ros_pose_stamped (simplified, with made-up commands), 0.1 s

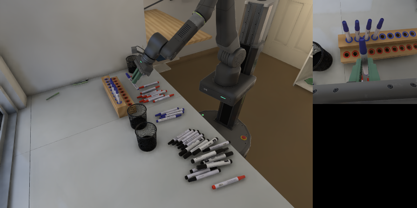R 613 -237 973, 51 -32 -79, -38 -92 13, 12. Base. Camera 1084 435 1503, -51 -56 -65, -71 70 -4
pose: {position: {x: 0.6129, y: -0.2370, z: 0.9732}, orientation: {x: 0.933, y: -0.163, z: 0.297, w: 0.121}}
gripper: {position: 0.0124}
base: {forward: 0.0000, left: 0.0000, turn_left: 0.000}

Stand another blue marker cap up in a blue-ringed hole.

pose: {position: {x: 0.6284, y: -0.2712, z: 0.9803}, orientation: {x: 0.910, y: -0.143, z: 0.372, w: 0.114}}
gripper: {position: 0.0000}
base: {forward: -0.0001, left: 0.0000, turn_left: 0.000}
